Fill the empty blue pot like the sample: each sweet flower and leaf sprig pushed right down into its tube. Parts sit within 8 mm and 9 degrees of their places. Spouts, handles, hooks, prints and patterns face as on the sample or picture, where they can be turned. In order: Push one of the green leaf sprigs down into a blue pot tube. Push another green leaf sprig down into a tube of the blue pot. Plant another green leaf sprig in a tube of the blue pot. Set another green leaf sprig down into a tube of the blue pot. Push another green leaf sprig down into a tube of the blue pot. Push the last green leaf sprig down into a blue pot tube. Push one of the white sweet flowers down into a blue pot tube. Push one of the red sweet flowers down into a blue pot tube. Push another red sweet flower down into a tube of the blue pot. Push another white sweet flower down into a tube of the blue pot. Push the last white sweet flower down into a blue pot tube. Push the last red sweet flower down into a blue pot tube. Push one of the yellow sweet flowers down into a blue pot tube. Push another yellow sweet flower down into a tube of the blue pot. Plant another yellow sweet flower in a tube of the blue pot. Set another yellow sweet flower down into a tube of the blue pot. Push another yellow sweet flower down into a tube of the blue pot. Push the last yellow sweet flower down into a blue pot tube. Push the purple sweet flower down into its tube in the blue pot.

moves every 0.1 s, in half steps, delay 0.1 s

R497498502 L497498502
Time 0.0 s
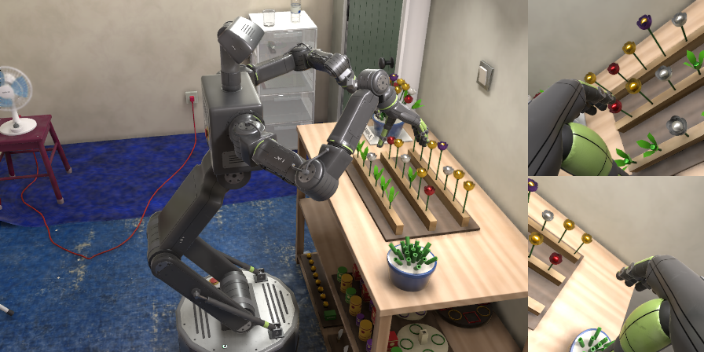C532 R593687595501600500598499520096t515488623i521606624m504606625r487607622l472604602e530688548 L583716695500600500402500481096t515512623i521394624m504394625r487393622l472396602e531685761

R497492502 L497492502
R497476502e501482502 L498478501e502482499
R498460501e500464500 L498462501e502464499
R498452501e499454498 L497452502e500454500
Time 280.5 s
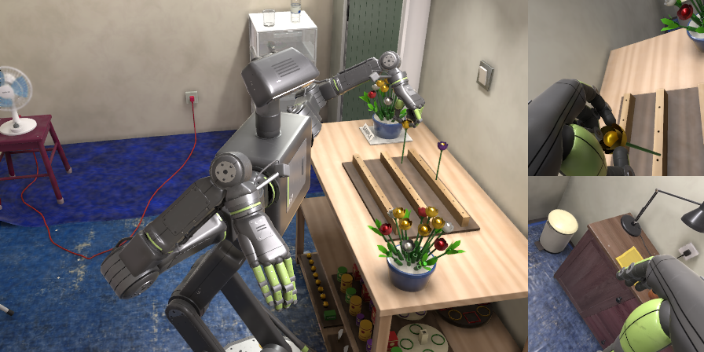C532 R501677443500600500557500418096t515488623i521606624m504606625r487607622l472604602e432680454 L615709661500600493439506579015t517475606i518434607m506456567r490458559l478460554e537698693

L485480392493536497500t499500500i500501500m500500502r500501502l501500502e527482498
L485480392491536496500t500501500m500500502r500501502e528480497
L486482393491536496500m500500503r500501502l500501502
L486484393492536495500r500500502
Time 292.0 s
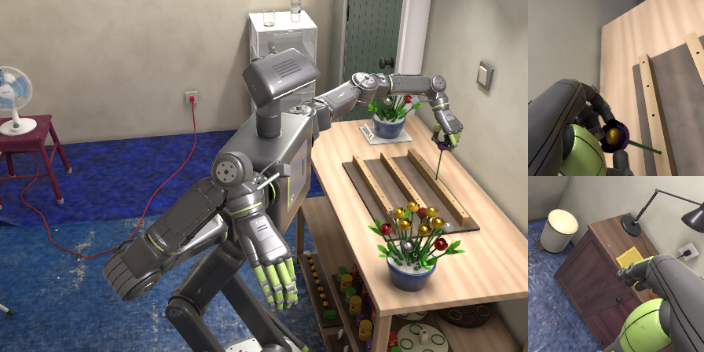C532 R502677443500600500557500418096t515488623i521606624m504606625r487607622l472604602e433681454 L654739676500600500454500589019t517478606i517432607m507457574r490460566l479461559e577681675

Lt500498500i500503500m500500497r500500497
Lt501498500m500500497r500500497l501500498
L499496498i501504500m500500497l500500498
L499490498t501498499i501504499m500500497r500499498
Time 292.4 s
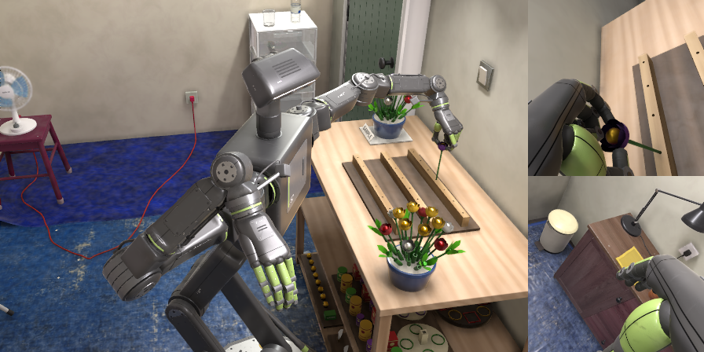C532 R502677443500600500557500418096t515488623i521606624m504606625r487607622l472604602e433681454 L654739676500600500454500589016t517476606i517433608m507456570r490460562l479461556e577681675

L500482500
L502464499t499498499l500499499
L501446497t499499499i500503499r499499500
L497424492t499500500i500502500m500500501l500499500
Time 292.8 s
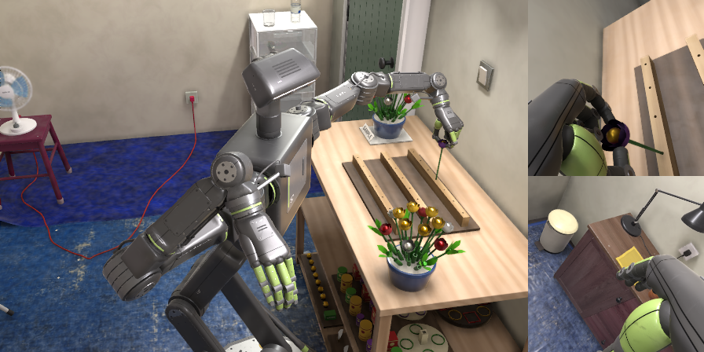C532 R502677443500600500557500418096t515488623i521606624m504606625r487607622l472604602e433681454 L654733676500600500454501589015t517475606i518433608m507456567r491459560l479460554e576679675

L493408485501502502500t500501500m500500502r500500502l500500501
L485406465500506500500m500500503l500501502
L476416442500508500500i500501499m500500503r500501502
L470428429500510500500r500501502l501500502
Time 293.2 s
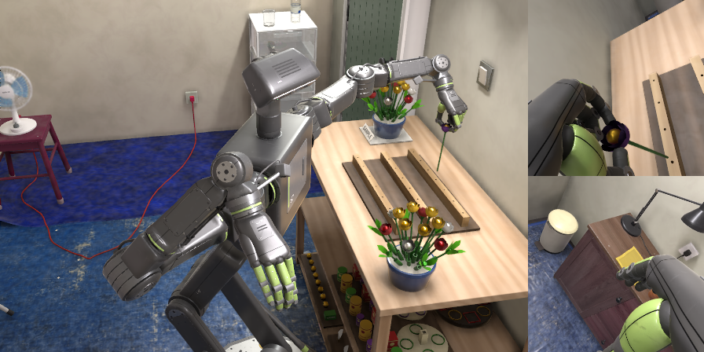C532 R502677443500600500557500418096t515488623i521606624m504606625r487607622l472604602e433681454 L653717672500600500456500590016t517476606i517434608m507457569r490459561l478460555e574675677

L466436422500512500500m500500502
L466442418500512500500t500499500
L465446416498512501500t500498500i500502500
L464450414498512501500m500500498r500499499l500500499e490486504
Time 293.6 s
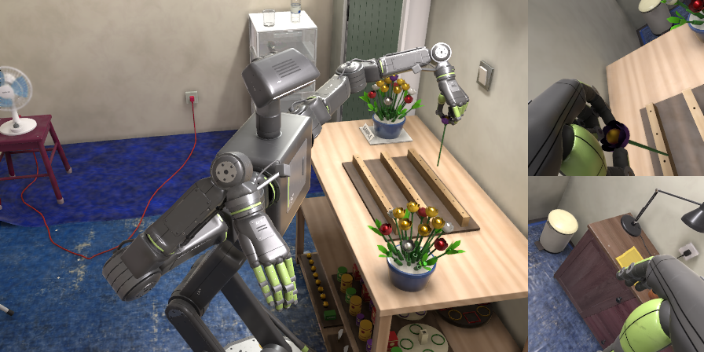C532 R502677443500600500557500418096t515488623i521606624m504606625r487607622l472604602e433681454 L644701654501600501464500593015t517476606i517434607m507457572r490460563l479460557e568673681

L463454413500512500500i500503499r500499498
L461456411500514500500
L461460411498514501500i500502499
L462462408497512499500m500500501r500500501
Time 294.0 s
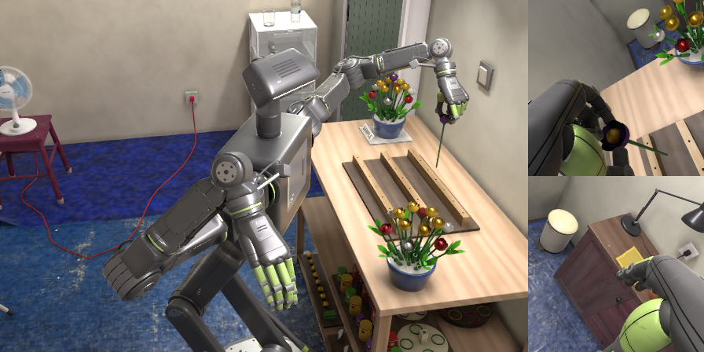C532 R502677443500600500557500418096t515488623i521606624m504606625r487607622l472604602e433681454 L637692637501600501472499596014t517475607i517434608m507457570r490459562l479460556e567671681

L462464408498512501500t500500499i500501500l500500501
L460466409498514501500m500500502r500500502
L459468408500514500500t500501500e515472482
L459472408500512500500e515468479
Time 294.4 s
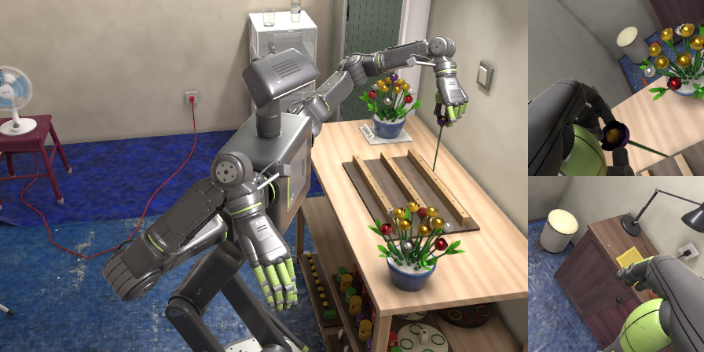C532 R502677443500600500557500418096t515488623i521606624m504606625r487607622l472604602e433681454 L628685617501600500482500598014t517475606i517434608m507457571r490459563l479460557e570667678

L459474408497512499500m500500501l500501501e518468475
L459476408497512499500r500501501e521466469
L458478406500512500500
L459484408500512500500
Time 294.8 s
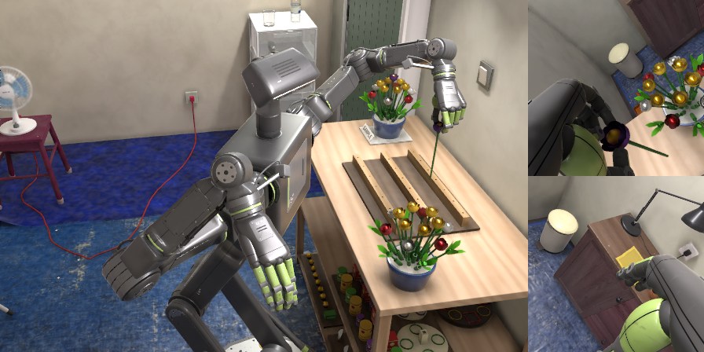C532 R502677443500600500557500418096t515488623i521606624m504606625r487607622l472604602e432680454 L619679596501600500492500600015t517476606i517434608m507457572r490459564l478461558e574659672

L458488406500514500500m500500501
L458496406500512500500e524466452
L459504408497512499500e523468450
L461524414497512499500e523480453
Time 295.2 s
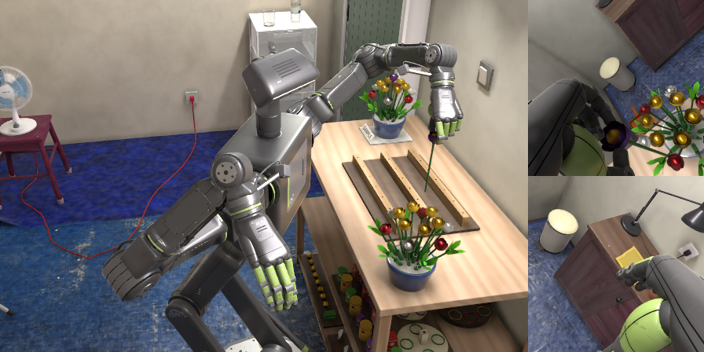C532 R502677443500600500557500418096t515488623i521606624m504606625r487607622l472604602e432680454 L609677573502600501502499600015t517476606i517434608m507457573r490460565l478461558e581650659

L466546427500512500500e524494459
L478574457500512500500e522516479
L492592486497510499500e517532501
L499600503497506499500e514540510
